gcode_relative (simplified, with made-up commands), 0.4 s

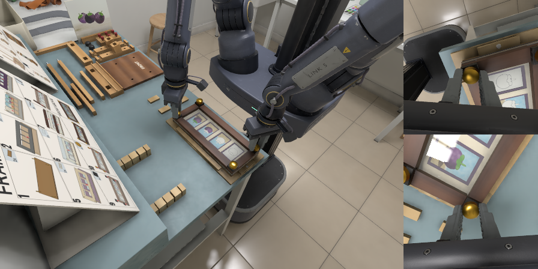R 390 -119 60, 0 0 -100, 83 56 0, 24. L 285 158 61, 0 0 -100, 93 -38 0, 24. Base. Camera 742 345 634, -47 -44 -77, -74 67 7

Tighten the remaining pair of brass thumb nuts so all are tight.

T1 G91 G1 X0.6 Y0.3 Z0.1 A0.1 B-0.2 C-2.8 S12.8
T2 G91 G1 X-0.4 Y0.2 Z-0.1 A0.1 B0.1 C-2.5 S12.9
